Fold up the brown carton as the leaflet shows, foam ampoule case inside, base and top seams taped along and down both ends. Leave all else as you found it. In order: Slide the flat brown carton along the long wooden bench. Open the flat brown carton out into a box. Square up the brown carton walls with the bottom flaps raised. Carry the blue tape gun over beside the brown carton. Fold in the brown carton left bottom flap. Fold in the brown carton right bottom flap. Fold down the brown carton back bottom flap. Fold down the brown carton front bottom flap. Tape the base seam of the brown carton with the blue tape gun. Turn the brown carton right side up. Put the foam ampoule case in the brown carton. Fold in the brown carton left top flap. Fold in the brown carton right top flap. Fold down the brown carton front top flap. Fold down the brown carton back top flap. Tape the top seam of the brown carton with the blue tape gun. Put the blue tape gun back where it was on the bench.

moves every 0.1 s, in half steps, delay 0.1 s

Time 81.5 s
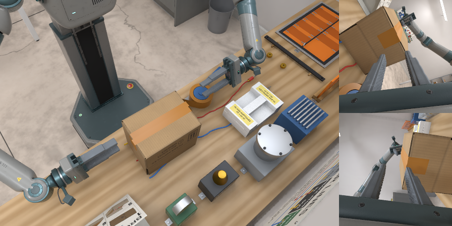C560 R466707341582501557498600502044e343683350 L542716402418511444478404514044e575666512

R510542507549512549500 L476492437590478571500
R511548508564516562500 L480520459597478561500
R513554509573518573500 L483542476600478556500
R513558509577518579500 L484554484602478553500
R514560512580520581500 L485558490606480550500e504458459
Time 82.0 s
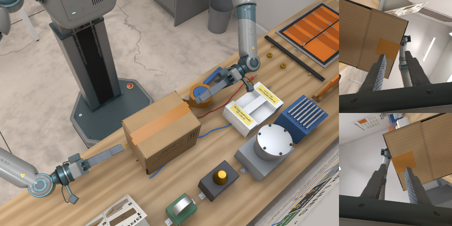C560 R468717343585511552464584540044e342680349 L537717391422511438525415453044e575663503

R514560512582520582500 L484560491606480550500e503452441
R512560514583520583500 L485560494607480549500
R511560515583520583500e553458466 L485560494607480549500
R508548513568516570500 L488548496589484541500e491482440
R504530508544510546500 L491530499558490526500e492496463
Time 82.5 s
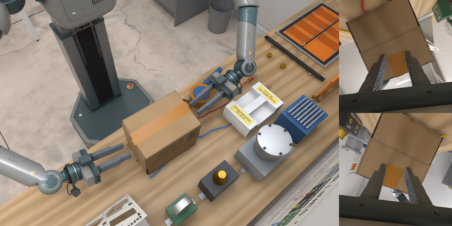C560 R471729345580528553442520579044e347673344 L534729389423528443554481418044e576655493

hold
R499502504508502510500
hold
hold
hold
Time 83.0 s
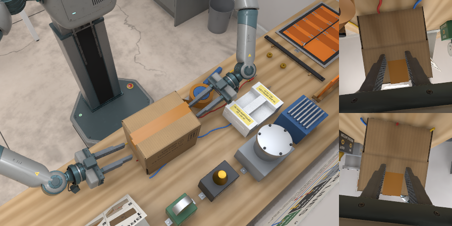C560 R471732346578533554443500582044e351669341 L533732388422532446557500418044e575654489

hold
hold
hold
R502498504
hold
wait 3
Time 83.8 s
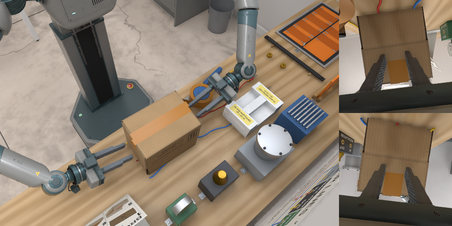C560 R472732346577533554443500582044e351669341 L533732388422532446557500418044e575654489

R512498514 L483498493
R525498523 L470498484
R529498525 L465498480
R525498520 L471498482
R520498517 L478498487
R518494515497500498500 L481494489498500499500
